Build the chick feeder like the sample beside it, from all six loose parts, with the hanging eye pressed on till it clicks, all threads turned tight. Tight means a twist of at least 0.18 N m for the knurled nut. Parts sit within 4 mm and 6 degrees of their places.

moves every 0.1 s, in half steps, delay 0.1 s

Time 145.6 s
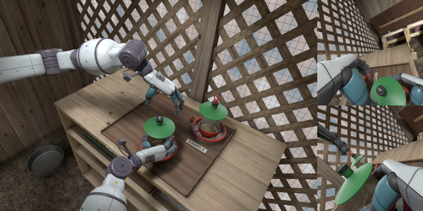C540 R500678409516531594599500483091t522504654i530619657m507613655e435667254 L505639418501600499401501516099t522501653i533383654m509380654e378616469

L552508564495462496500t500490500i500510500m500511500
L548526559495460496500t500489500i500511500m500511500
L543532555495460496500t500489500i500511500m500511500
L540534550495462496500t500489500i500511500m500511500
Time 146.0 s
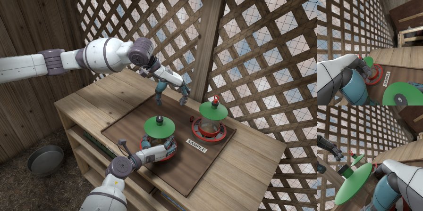C540 R500678409516531594599500483091t522504654i530618657m507613655e435667254 L516641431504600495401503485070t522487653i533398654m509396654e382617467

L538540546498462496500t500490500i500511500m500511500
L536540545498460496500t500491500i500511500m500511500
L535542544496460495500t500491500i500511500m500511500
Rt497512500i501498500m499492500 L533544543495460496500t500491500i500504500m500505500
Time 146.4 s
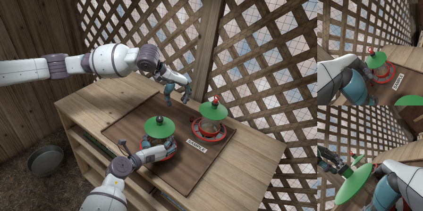C540 R500678409516531594599500483091t522504654i530618657m507613655e435667254 L524649441507599493409504459044t522476653i533412654m509410654e385621463

L533546543497460498500t500497500i500504500m500505500
L533544540497460498500t500497500e525516476
L533546540498460496500t500501500i501500500m501500500e525514476
L534546541496460495500t500492499i500503500m500503499
